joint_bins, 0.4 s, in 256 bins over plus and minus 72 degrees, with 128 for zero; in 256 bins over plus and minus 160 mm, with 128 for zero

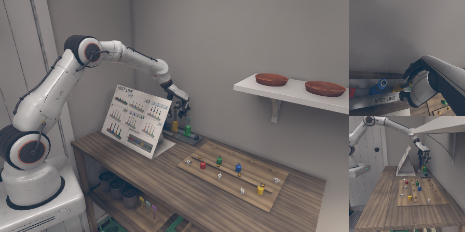R joints -19 38 75 -37 49 35, 776 208 127, -10 3 -99, 96 -24 -11, 41, tips 21 35 176, 34 98 178, 8 98 178, -14 58 86, -31 57 78. Torso joints 488. Base. Camera 110 -726 639, 52 74 -41, 82 -57 2

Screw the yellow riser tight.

128 131 130 127 122 133 80 128 128 128 128 128 128 128 128 128 129 126 133 128 127 133 128 128 128 128
